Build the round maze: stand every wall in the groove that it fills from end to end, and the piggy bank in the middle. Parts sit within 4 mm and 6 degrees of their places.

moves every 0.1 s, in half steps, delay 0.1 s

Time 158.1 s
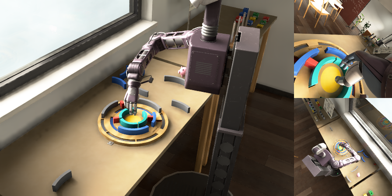C534 R493741583500600499477499403028t513519604i520559606m505560605r492534555l482533550e529687666

R488494598502540500500
R488494598502538500500
R490496598502538500500e563476545
R488496598500540500500e563472541
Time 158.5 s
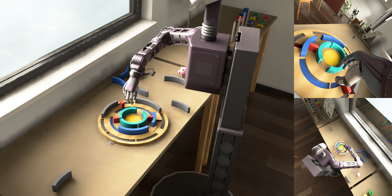C534 R490740604500600499450499413028t513519604i520559606m505560605r492534555l482533550e543683677

R488498598500540500500e561478533
R488498598502538500500
R488500598502538500500
R488502598500538500500
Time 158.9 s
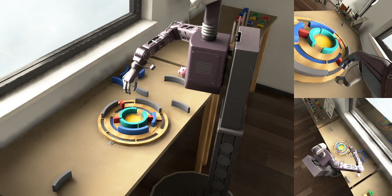C534 R488740625500600499428499430028t513519604i520559606m505560605r492534555l482533550e555679683

R488502600500540500500
R490502598502540500500
R488502598502540500500
R488504598502538500500
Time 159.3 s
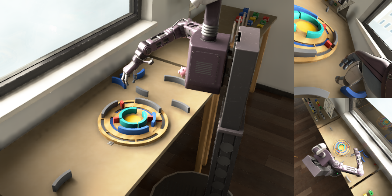C534 R486740646500600499411499454028t513519604i520559606m505560605r492534555l482533550e564677686

R488506598500538500500
R488506598500540500500
R488508598502540500500
R489508596502538500500
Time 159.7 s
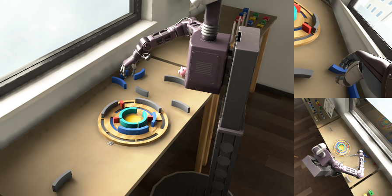C534 R483742667500600499402500481028t513519604i520559606m505560605r492534555l482533550e567676687

R488508598502538500500e498496500
R489508596502538500500e492498499
R488508590502536502500e487502498
R492516567502528502500
